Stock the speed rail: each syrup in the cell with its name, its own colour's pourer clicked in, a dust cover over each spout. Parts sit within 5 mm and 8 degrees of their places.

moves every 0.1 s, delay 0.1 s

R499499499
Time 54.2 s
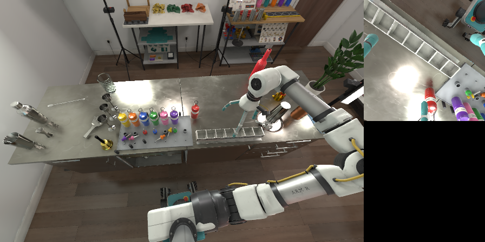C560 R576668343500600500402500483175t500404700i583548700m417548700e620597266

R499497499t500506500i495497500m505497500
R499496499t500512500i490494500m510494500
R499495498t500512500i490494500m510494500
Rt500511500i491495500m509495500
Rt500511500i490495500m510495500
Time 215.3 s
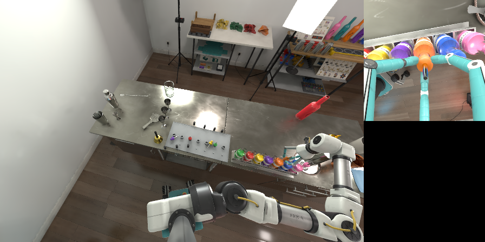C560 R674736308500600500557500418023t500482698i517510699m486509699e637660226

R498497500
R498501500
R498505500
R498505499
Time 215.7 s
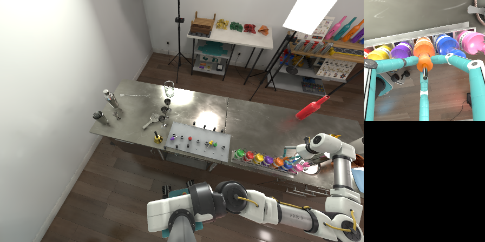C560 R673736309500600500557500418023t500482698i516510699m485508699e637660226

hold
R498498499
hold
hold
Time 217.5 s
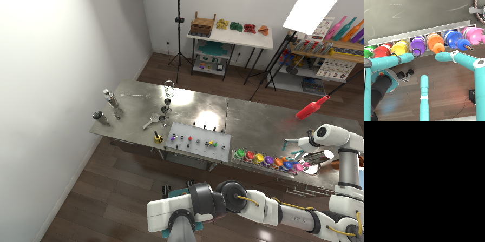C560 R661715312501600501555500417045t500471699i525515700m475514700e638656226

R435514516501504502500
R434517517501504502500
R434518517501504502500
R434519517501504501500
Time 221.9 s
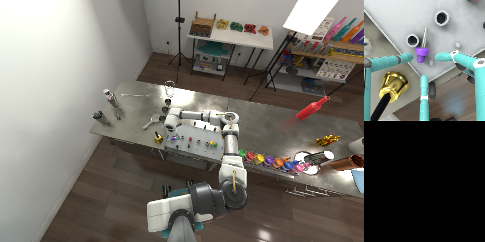C560 R481771361498600504514504401045t500471699i525515700m475514700e567674343

R497520501
R498520499
R499518499
R499515499
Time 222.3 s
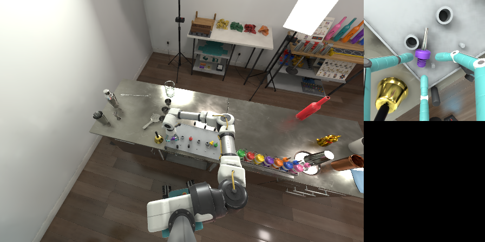C560 R480778362500600500512500401045t500471699i525515700m475514700e563678343

R499510499
hold
hold
hold
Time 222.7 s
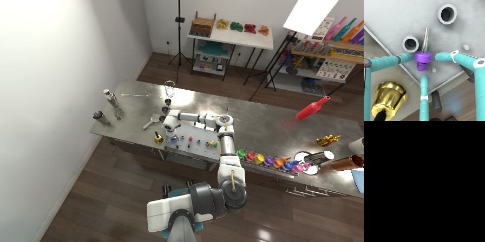C560 R480782362500600500512500401045t500471699i525515700m475514700e562681342

hold
hold
R500499498
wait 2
R500499498
hold
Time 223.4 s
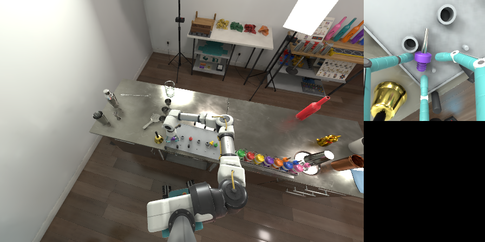C560 R480782362500600500512500401045t500471699i525515700m475514700e562681342

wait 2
Rt500502501i498498501
Ri498499501
Ri498499501
Rt500502501i498499501
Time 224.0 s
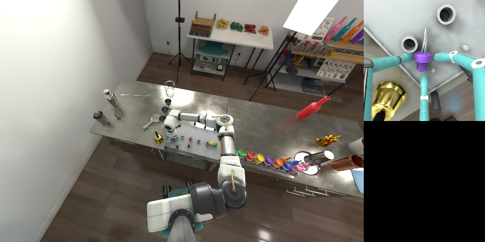C560 R480782361500600500512500401043t500472700i524514700m475514700e562681342

Ri498499501
Rt500502501i498499501
Rt500503500i497498500
Rt500503500i497498500
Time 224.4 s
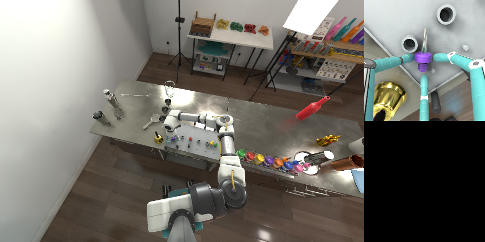C560 R480782361500600500512500401040t500474701i522513702m475514700e562681342

Rt500504500i496498500
Ri496498500
Rt500503500i496497499
Rt500504500i496497499
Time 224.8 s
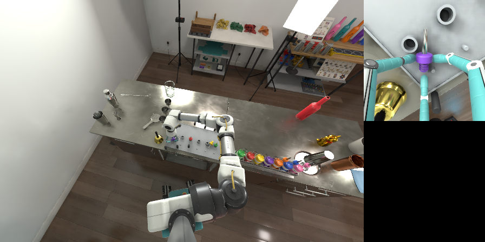C560 R480782361500600500512500401037t500477702i519512702m475514700e562681342

hold
Ri497497499
hold
Ri498496499
R498496498
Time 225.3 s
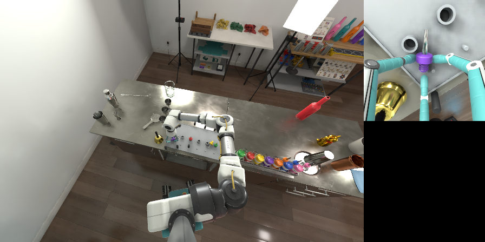C560 R480781361500600500512500401036t500477702i518512702m475514700e562680342

R498492497
R499482496
R502470495
R511461493500501500500
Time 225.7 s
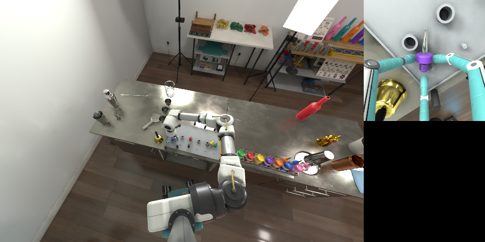C560 R480779361500600500512500401036t500478702i519512702m475514700e563679342

R522458491500502500500
R535461486500503500500
R547468482500505500500
R556475479500505500500e557481483
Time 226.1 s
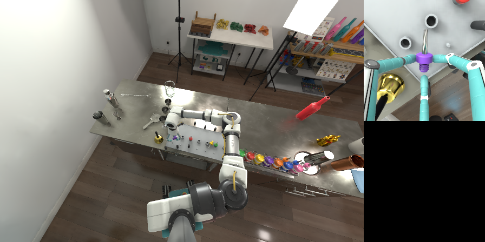C560 R486767359500600501510501400036t500478702i519512702m475514700e572673342

R560479478499506499500
R561481477499506499500
R560481477499506499500
R561482477499506500500
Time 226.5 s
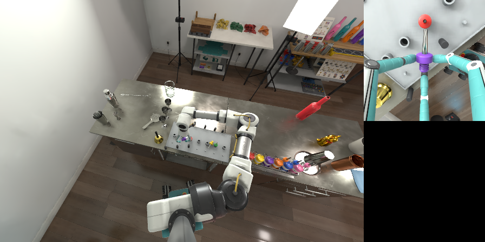C560 R506759352500600501503501400036t500478702i519512702m475514700e591666335

R561482477499506500500
R561481477499506499500
R560481477500506499500
R560481477500505499500
